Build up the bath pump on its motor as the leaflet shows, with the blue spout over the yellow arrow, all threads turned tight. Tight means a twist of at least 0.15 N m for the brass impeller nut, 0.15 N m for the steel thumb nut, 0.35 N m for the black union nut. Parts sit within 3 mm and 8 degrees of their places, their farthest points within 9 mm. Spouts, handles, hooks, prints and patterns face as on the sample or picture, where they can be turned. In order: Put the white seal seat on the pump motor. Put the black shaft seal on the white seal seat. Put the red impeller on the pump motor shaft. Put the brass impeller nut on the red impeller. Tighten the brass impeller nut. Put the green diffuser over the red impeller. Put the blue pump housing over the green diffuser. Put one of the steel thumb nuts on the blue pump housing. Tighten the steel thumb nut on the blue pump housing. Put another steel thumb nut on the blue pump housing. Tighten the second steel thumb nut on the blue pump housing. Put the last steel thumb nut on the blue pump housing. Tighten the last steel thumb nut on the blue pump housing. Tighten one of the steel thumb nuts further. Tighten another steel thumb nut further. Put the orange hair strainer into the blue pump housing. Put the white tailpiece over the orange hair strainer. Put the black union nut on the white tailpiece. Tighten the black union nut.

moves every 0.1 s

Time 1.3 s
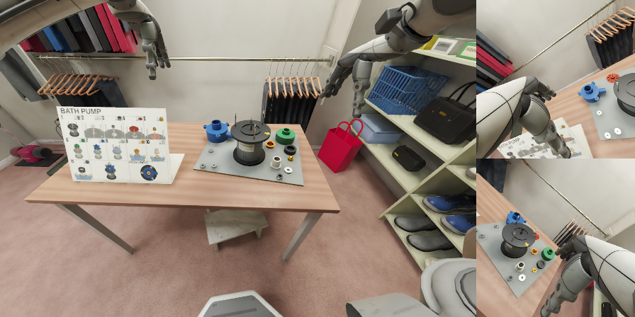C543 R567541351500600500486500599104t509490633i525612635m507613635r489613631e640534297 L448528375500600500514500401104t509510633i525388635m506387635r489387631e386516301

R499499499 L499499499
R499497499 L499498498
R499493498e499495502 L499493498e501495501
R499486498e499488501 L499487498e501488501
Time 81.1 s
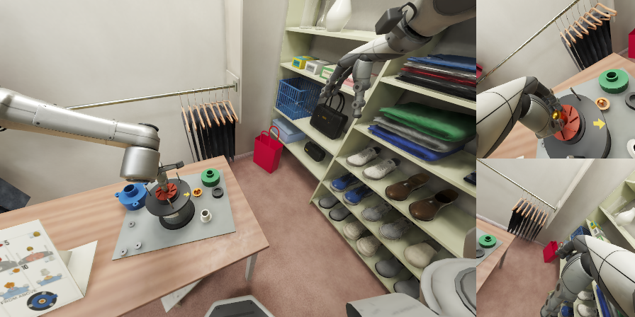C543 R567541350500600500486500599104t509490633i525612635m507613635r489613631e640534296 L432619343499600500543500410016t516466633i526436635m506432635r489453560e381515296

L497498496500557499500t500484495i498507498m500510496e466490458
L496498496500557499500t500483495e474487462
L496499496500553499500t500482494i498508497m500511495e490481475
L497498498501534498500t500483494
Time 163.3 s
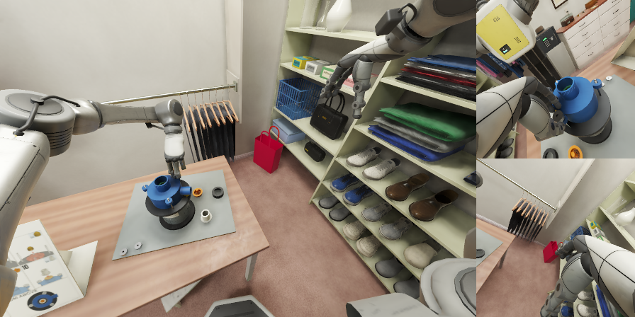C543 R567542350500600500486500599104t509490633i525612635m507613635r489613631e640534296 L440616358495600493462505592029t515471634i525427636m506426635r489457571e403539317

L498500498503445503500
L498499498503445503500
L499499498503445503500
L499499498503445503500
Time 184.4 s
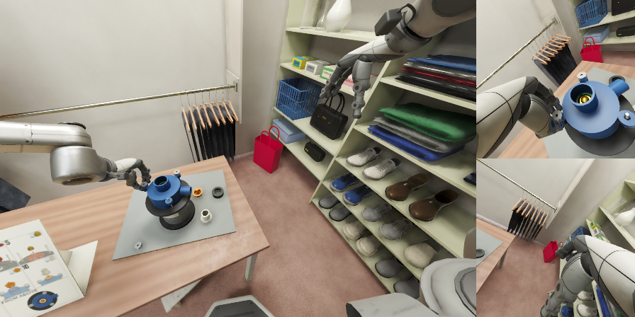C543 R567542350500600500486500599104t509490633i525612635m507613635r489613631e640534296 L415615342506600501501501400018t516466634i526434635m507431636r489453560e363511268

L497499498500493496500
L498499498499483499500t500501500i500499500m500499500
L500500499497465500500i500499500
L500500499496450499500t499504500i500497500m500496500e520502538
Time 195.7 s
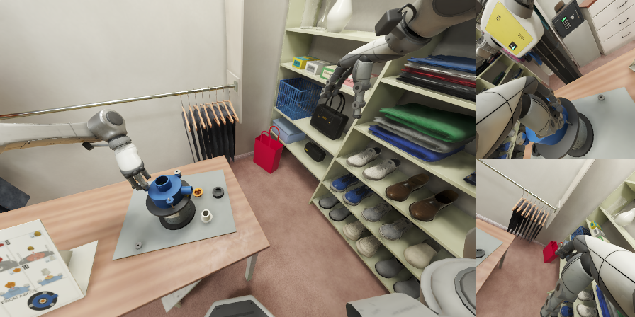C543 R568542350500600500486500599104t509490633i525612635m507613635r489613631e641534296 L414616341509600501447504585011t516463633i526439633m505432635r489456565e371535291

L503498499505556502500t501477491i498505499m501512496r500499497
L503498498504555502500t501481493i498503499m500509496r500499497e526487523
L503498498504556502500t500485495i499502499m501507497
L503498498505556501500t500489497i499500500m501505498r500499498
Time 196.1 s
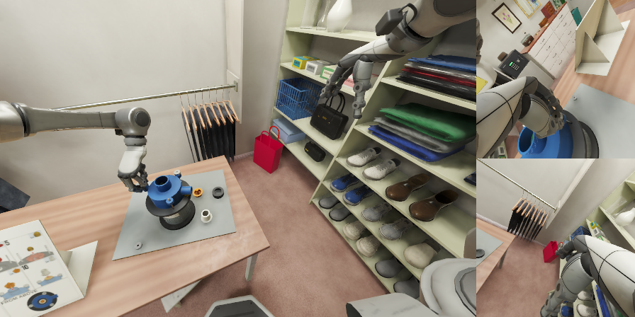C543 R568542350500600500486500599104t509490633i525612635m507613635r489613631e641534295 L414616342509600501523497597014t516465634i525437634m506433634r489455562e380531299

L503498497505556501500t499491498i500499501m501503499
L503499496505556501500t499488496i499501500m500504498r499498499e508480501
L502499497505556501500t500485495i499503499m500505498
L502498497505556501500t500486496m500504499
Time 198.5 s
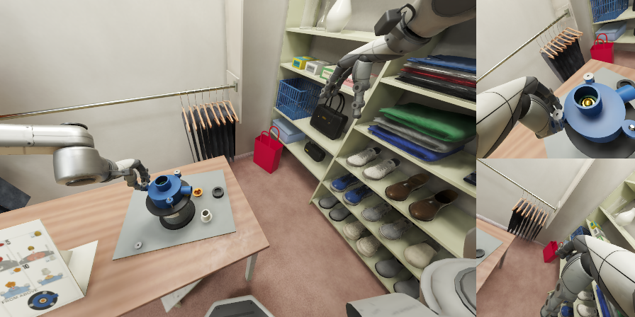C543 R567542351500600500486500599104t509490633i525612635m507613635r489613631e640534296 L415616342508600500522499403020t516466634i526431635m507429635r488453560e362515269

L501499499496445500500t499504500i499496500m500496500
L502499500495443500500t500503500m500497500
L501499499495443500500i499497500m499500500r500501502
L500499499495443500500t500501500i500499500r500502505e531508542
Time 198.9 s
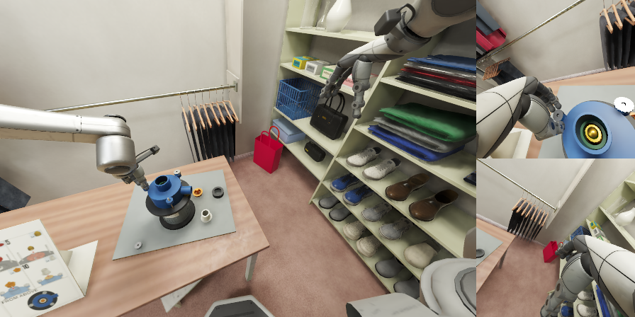C543 R567542351500600500486500599104t509490633i525612635m507613635r489613631e640534296 L414616342509600501585493448027t515470634i525427635m507426635r488453560e372516286

L500500499495443501500t500502500r500501506
L501500499495443500500r501501506
L501500499495443500500r501501505
L499500499495443499500r501502505e513517518
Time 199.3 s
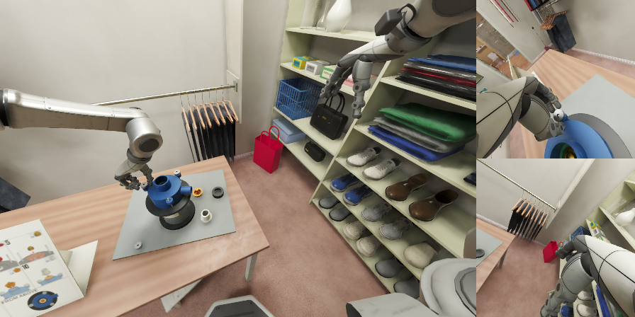C543 R567542350500600500486500599104t509490633i525612635m507613635r489613631e640534296 L414616341508600501596492527028t515471634i525427635m507427635r489455568e380522298

L499500500495444499500
L499499500495444499500
L499500499495444499500
L498500498496443499500
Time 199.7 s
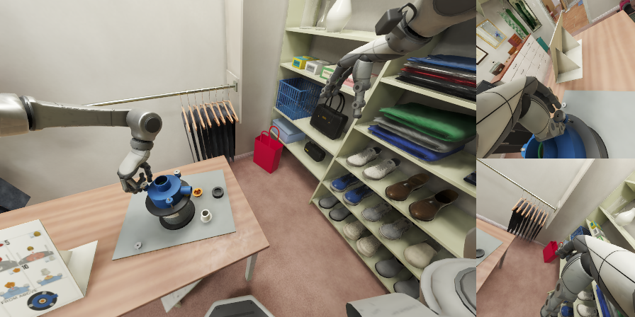C543 R567542350500600500486500599104t509490633i525612635m507613635r489613631e640534296 L415615342508600500547496588029t515472634i526427635m507427635r490457571e381529301

L498500498496443499500e486517491
L498500499496443499500
L498500499496444499500
L499500499496444499500
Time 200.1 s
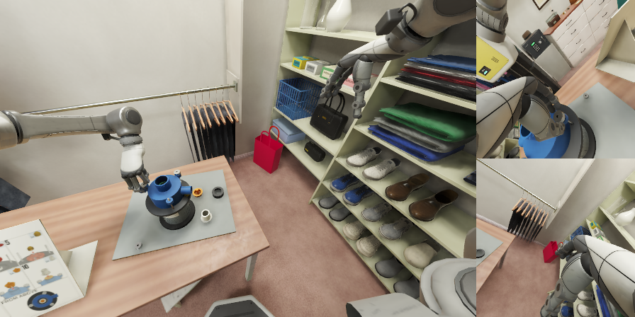C543 R567542350500600500486500599104t509490633i525612635m507613635r489613631e640534296 L415616341508600500469502595029t515472634i526427635m507427635r490457571e374535296

L499500498496443499500e474505471
L499499498496443499500
L499499498497443499500
L499499498497443499500
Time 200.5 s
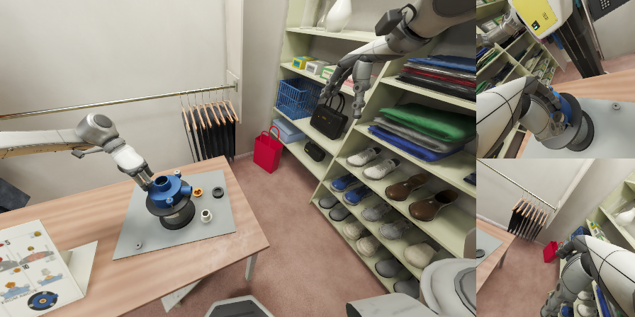C543 R567542350500600500486500599104t509490633i525612635m507613635r489613631e641534296 L415616341507600500410507543028t515472634i526427635m507427635r490457571e363536282

L499499498497442499500
L501499499497443499500m500497501e482489459
L502500499496443499500
L502499499497447499500
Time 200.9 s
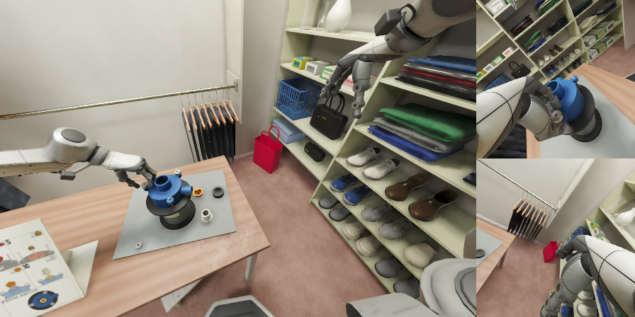C543 R567542351500600500486500599104t509490633i525612635m507613635r489613631e641534296 L415616341508600499407507463029t515472634i526427635m507426636r490457571e356531264

L501498499499466499500
hold
L499499499501498500500
L500499499
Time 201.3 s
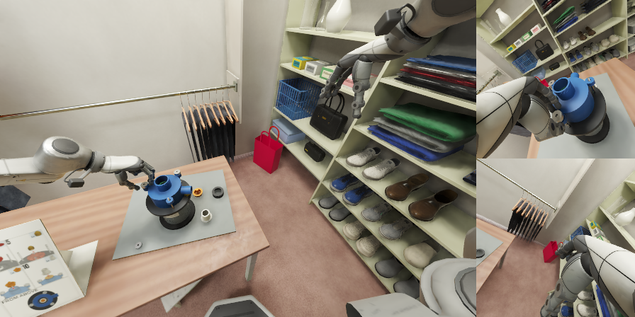C543 R567542351500600500486500599104t509490633i525612635m507613635r489613631e640534297 L414616342509600501423507437029t515472634i526427635m507426636r490457571e354528260

hold
hold
hold
hold
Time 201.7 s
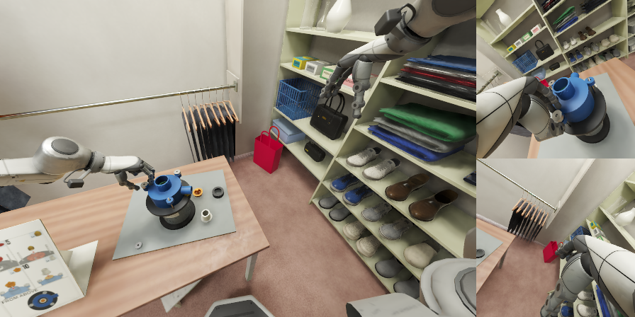C543 R567542351500600500486500599104t509490633i525612635m507613635r489613631e640534296 L415616341509600501422508437029t515472634i526427635m507426636r490457571e354528259

L501499498
hold
hold
hold
L500499499500502500500t500498501i500504500m500504500
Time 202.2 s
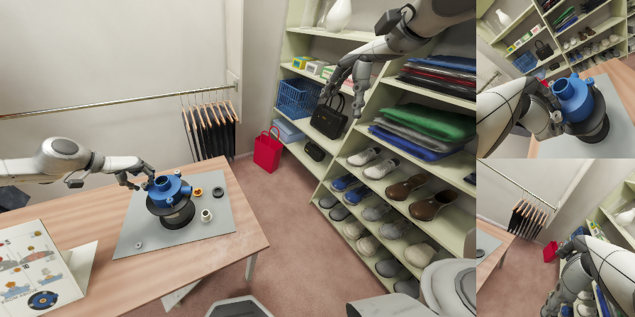C543 R567542351500600500486500599104t509490633i525612635m507613635r489613631e640534296 L415616341509600501422507437029t515472634i526427635m507426636r490457571e354528259

L500500499500505500500t500497501i500505500m500506500
L500500499501512500500t501496501i500505500
L500500499502521501500t501495500i500504500m500501500
L499500499503536501500t501490497i499504498m499505497r500500499
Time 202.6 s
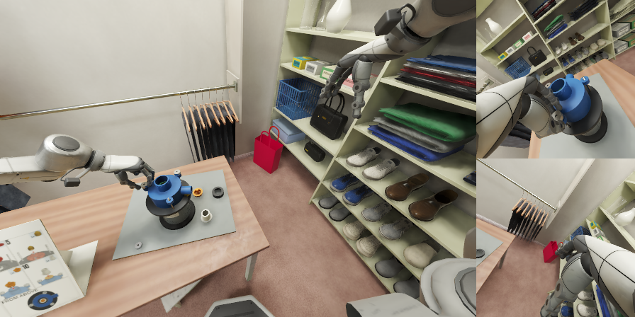C543 R567542351500600500486500599104t509490633i525612635m507613635r489613631e640534296 L415616341508600501413508451020t515468635i526432636m507430636r490457571e354530261

L499500499503548501500t502479493i499509497m499511495r500500497e512514536
L500499499504554500500t501483494m499510496
L501498500504555500500t502478491i499511496m500513494r500500497
L501499500504555501500t502472488i498512495m500515493r500500497
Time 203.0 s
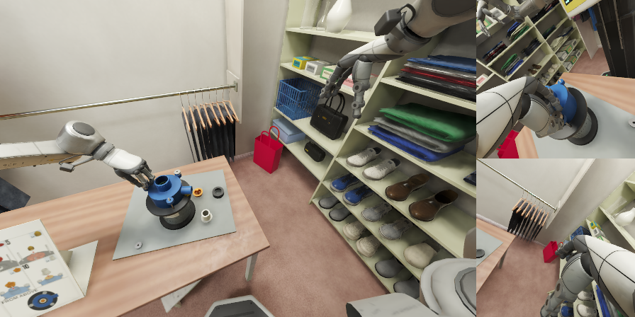C543 R567542351500600500486500599104t509490633i525612635m507613635r489613631e641534296 L414616341509600501403508522014t516464633i526436634m506432635r490457568e360536275

L501498500504555501500t502473489i498511496r500500497e530504548
L502498499504556501500t502471488i498512496m499516493r500500497
L502498499505556501500t502472489i498511497r500500497
L503498499505555502500t502474490i498509498m499514495r500499497
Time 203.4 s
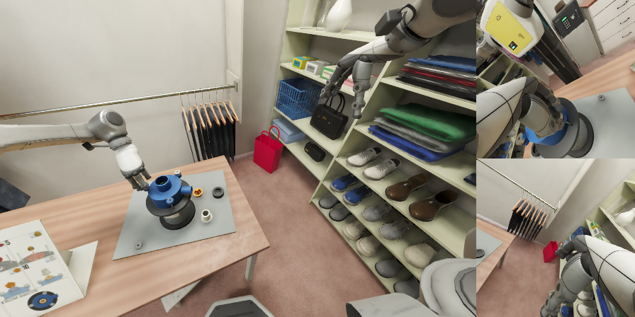C543 R567542350500600500486500599104t509490633i525612635m507613635r489613631e641534296 L414616341510600501447504585013t516465634i526438634m506433635r490457564e370537291

L503498499504555502500t501478492i498505498m500511496r500499497
L503498499504556502500t501483494i499502499m500508497e527489525
L504498499505556501500t500488496i499500499m500505498r499499498
L504498498505556501500t500491498i500499501m500503499
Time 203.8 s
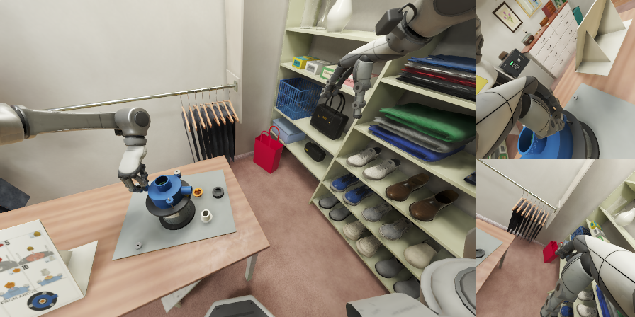C543 R568542350500600500486500599104t509490633i525612635m507613635r489613631e641534295 L414616341509600501522497598015t516466634i525437634m507434635r489455561e379532299

L504498498505556502500t500492498m500502499r499498499e514482508
L503498497505556502500t500488497i500501500m500504499e509481503
L503498497505555501500t500489497i499503499
L503498497505555501500t500490497i499502499
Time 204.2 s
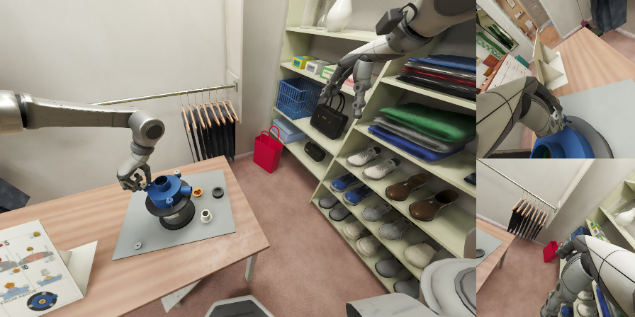C543 R567542350500600500486500599104t509490633i525612635m507613635r489613631e640534295 L414616342509600501585492553016t516466634i526435635m507432635r489454560e381525299

L502498496505555501500t500491497e494482488
L502498496505556500500t499492497e489482482
L501498495505556500500t500489497i500504499e483485476
L501498495505556500500t500487496i499506498m499508497
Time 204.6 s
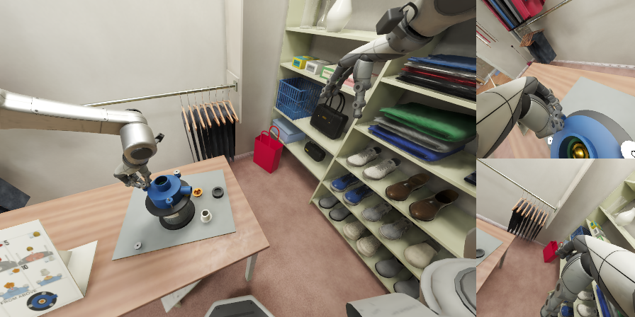C543 R567542350500600500486500599104t509490633i525612635m507613635r489613631e640534295 L415616342508600500597492477017t516466634i525434635m507432636r489454560e377518292

L501498495505556500500t500482494i499508497m499510496
L500499495505555500500t500483494
L499498495505555499500t500485495e472497455
L499498496505556499500t500484495e474498454
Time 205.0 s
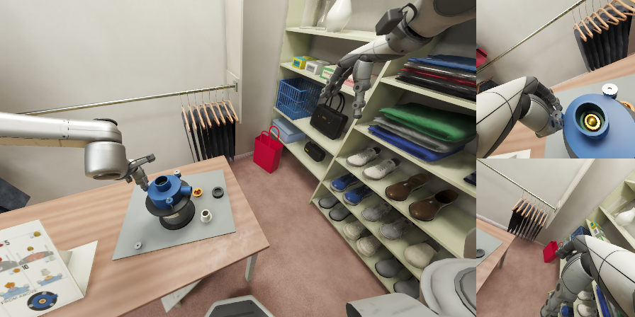C543 R567542350500600500486500599104t509490633i525612635m507613635r489613631e640534296 L415616341507600500552496415015t516464633i526434635m507432635r489454560e366516277

L499498496505552499500t500483494i498509497m500511496e480498460
L499498496504534499500t500483494
Lt500483494
Lt500484495
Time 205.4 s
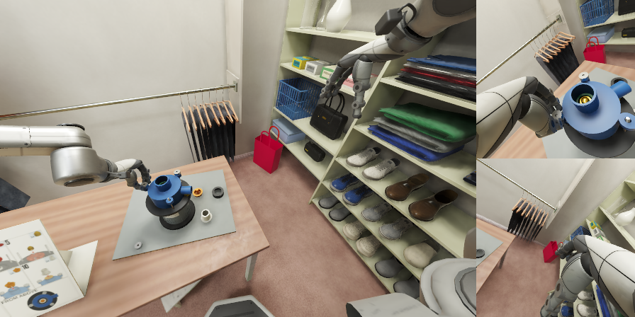C543 R567542350500600500486500599104t509490633i525612635m507613635r489613631e640534296 L415616341507600501505500400015t516464633i526434635m507431636r489454560e361515266

Lt499485495
L499498498t499488496i499507498m499509497
Lt500496499i500502499m500503499
Lt500501500i500499500m500499500
hold
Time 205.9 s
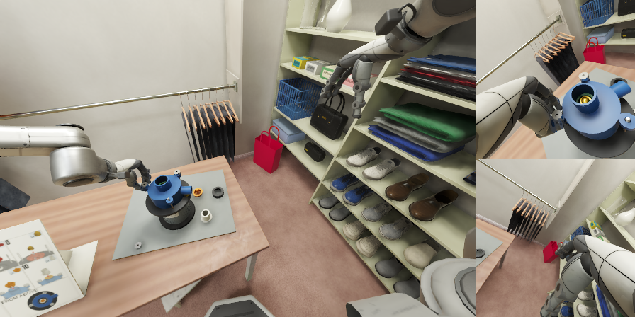C543 R567542350500600500486500599104t509490633i525612635m507613635r489613631e640534296 L415616341508600501505500400017t516465634i526433635m507430636r489454560e360515266

Lt500501500i500499500
Lm500499500
Lt500503500i500498500m500498500
Lt499504500i499497500m500496500
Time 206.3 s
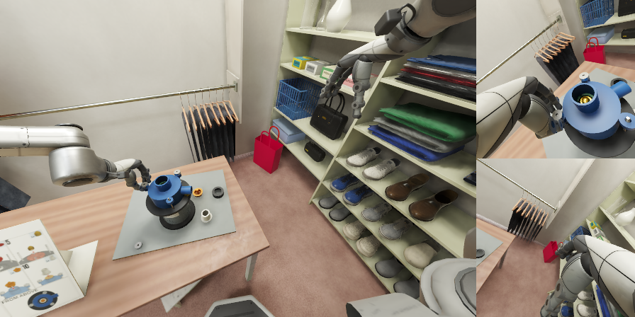C543 R567542351500600500486500599104t509490633i525612635m507613635r489613631e640534296 L415616341508600501506500400022t516467634i526431635m507428636r489454560e360515266

Lt500503500i499497500m500497500
Lm500499500r500501501
L501497499t500501500i500499500m500501499r500502505
L501487498t500502500r500501506
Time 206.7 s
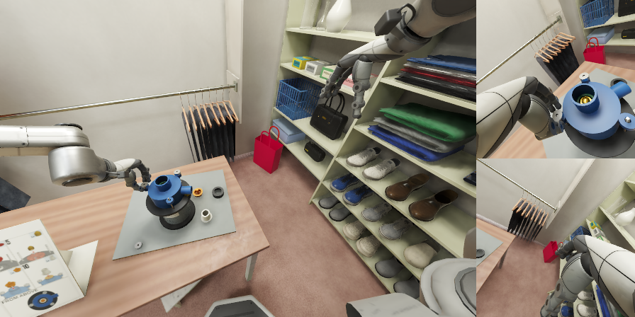C543 R567542351500600500486500599104t509490633i525612635m507613635r489613631e640534296 L415615341508600501506500400026t515469634i525428635m507426636r489455563e361515266

L500475497i500499500r501501506
L498471492500494500500r501501506
L497473486500488500500
L496483484500483500500r500501503
